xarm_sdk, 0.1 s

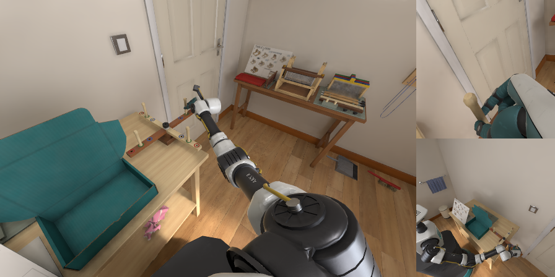R 726 -455 136, 66 48 -58, 59 -81 1, 1, tips 16 36 124, 16 59 125, 7 45 63, -10 43 56, -22 42 51. Base. Head -40 42. Camera 84 -58 622, 53 -47 -70, -64 -77 3
arm.set_servo_cartesian([726.2, -454.7, 135.6, 179.3, -54.8, 36.6])
arm.set_gripper_position(9)
arm.move_thumb(15.6, 35.8, 123.7)
arm.move_index(16.1, 59.1, 124.7)
arm.move_middle(6.6, 44.6, 62.6)
arm.move_ring(-10.1, 43.4, 55.8)
arm.move_little(-21.9, 41.6, 50.9)
base.move(0.0, 0.0, 0.0)
head.move(-39.9, 42.0)

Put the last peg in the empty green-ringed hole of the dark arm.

arm.set_servo_cartesian([725.7, -455.3, 124.2, 179.2, -54.8, 36.5])
arm.set_gripper_position(0)
arm.move_thumb(17.1, 47.8, 119.7)
arm.move_index(17.8, 47.8, 120.8)
arm.move_middle(6.5, 44.6, 62.5)
arm.move_ring(-10.3, 43.7, 55.6)
arm.move_little(-21.4, 41.1, 51.3)
